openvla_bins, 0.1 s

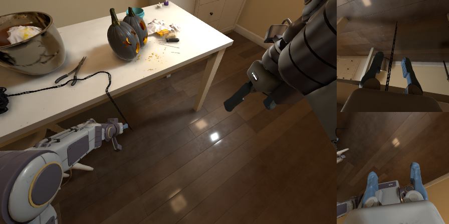R 170 -17 256, 0 52 86, 100 -5 3, 72. L -241 73 611, -3 0 100, -100 4 -3, 40. Base. Camera 1145, 0 -52 -86

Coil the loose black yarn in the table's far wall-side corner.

128 128 128 128 128 128 255 128 136 144 144 128 129 142 128 128 128
